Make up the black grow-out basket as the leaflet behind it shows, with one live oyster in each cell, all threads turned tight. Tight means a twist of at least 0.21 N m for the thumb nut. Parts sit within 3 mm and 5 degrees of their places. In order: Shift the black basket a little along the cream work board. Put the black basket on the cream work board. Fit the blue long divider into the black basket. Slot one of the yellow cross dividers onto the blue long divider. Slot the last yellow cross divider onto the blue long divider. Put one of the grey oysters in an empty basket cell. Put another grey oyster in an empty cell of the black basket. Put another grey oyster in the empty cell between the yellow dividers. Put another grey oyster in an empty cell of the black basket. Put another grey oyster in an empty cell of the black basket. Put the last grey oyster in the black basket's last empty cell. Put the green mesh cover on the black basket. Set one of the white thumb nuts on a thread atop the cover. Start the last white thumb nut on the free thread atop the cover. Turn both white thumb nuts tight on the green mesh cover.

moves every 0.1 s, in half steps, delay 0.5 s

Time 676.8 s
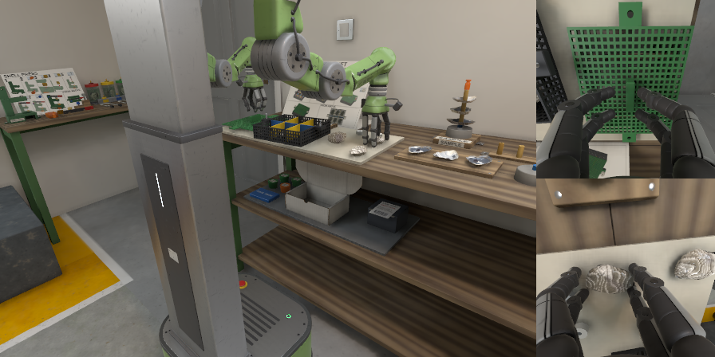C524 R583588524495600496426493433067t518430646i518512656m482509656r482435646e531529473 L479574623500600500430500572030t518523646i518477646m482477646r482523647e449528553

Rt500505501r500503501
Rt500505501r500503501
Rt500505501r500503501
Rt500505501r500503501
Rt500505501r500503501
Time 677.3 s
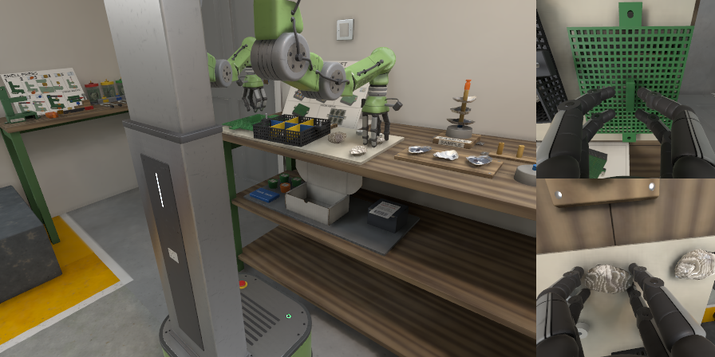C524 R583588524495600496426493434062t518434647i518512656m482509656r482437647e531530473 L479574623500600500430500572030t518523646i518477646m482477646r482523647e449528553

Rt500505501r500503501
Rt500506501r500503501
Rt500506501r500503501
Rr500503501
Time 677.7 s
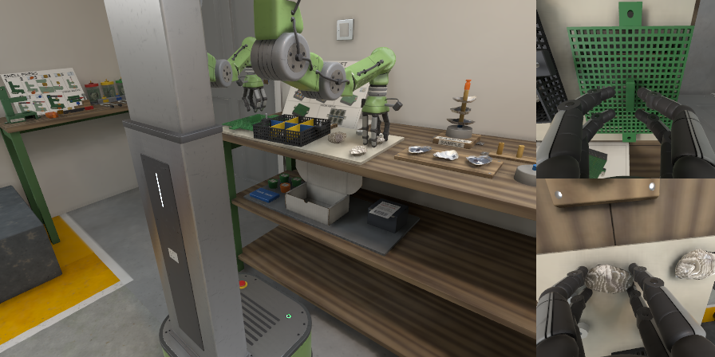C524 R583588524495600496426493434057t518440648i518512656m482509656r482440648e531530473 L479574623500600500430500572030t518523646i518477646m482477646r482523647e449528553

Rt500503500m500497499r500503500
Rr500503500
Rr500503500
hold
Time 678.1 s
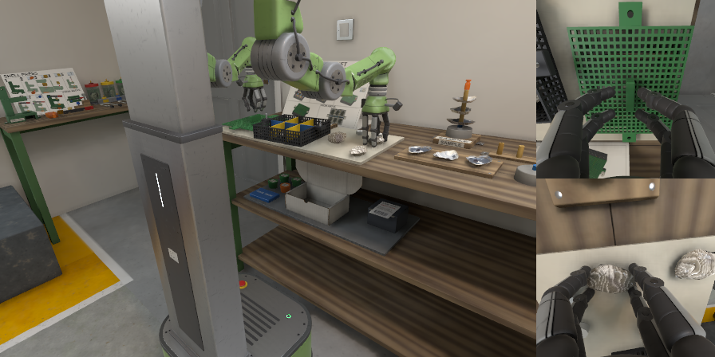C524 R583588524495600496426493434052t518444649i518512656m482510656r482443649e531530473 L479574623500600500430500572030t518523646i518477646m482477646r482523647e449528553

hold
hold
R499482498
R497464500502500499500
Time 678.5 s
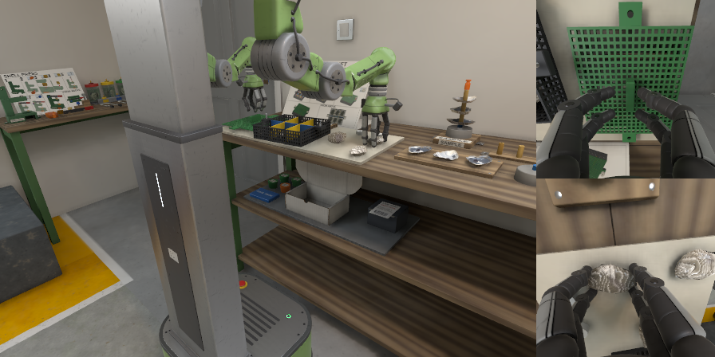C524 R583588524495600496426493434052t519445649i518513656m482511656r482447650e531530473 L479574623500600500430500572030t518523646i518477646m482477646r482523647e449528553

R491442501504500495500
R482428506505500494500
R460420516504498495500
R436424528504498495500
R415446539503496498500
R401472544500496500500
